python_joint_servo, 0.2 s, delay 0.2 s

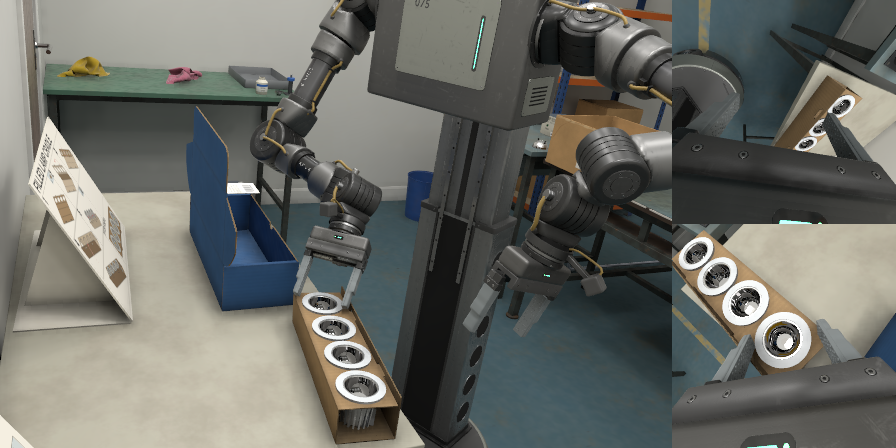R joints 30 11 -88 99 33 -68 38, 467 45 79, 66 27 -70, 37 -93 0, 82. L joints 57 68 -77 119 -60 -19 23, 431 364 159, 24 -21 -95, 91 -28 29, 110. Torso joints 873. Base. Camera 1246 689 633, -72 -58 -38, -66 74 11
right.servo_j([0.530, 0.200, -1.531, 1.729, 0.567, -1.189, 0.671])
right.gripper.move(0.082)
left.servo_j([0.998, 1.192, -1.340, 2.075, -1.054, -0.338, 0.398])
left.gripper.move(0.110)
torso.move(0.873)
base.move(0.000, 0.000, 0.000)

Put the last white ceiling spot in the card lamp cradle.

right.servo_j([0.554, 0.204, -1.521, 1.796, 0.585, -1.263, 0.651])
right.gripper.move(0.076)
left.servo_j([0.999, 1.193, -1.340, 2.076, -1.054, -0.338, 0.399])
